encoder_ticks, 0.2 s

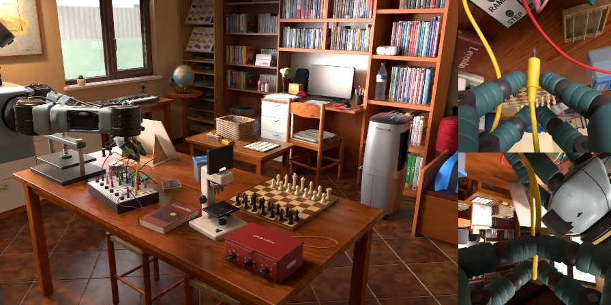R joints 88 53 -95 117 52 -31 -50, 553 -44 1114, 61 61 -50, -71 71 0, 0, tips 19 -4 109, 19 7 109, -19 7 129, -19 -7 129. L joints 84 23 -104 87 -123 40 124, 597 -21 976, 52 -39 -76, 71 70 12, 9, tips 18 11 131, 19 -15 131, -19 -5 133, -19 8 133. Torso joints 777. Base. Camera -434 -1495 1538, 70 64 -30, 67 -74 0
3044,2653,973,3378,2638,1701,1476,0,19,-4,109,19,7,109,-19,7,129,-19,-7,129,3009,2311,865,3037,649,2504,3455,9,18,11,131,19,-15,131,-19,-5,133,-19,8,133,777,0,0,2048

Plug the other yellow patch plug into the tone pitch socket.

3043,2653,973,3378,2638,1701,1476,1,19,10,97,19,-14,88,-19,3,128,-19,-3,128,3009,2311,865,3037,649,2504,3455,0,19,2,127,19,-1,125,-19,13,123,-19,-9,124,777,0,0,2048
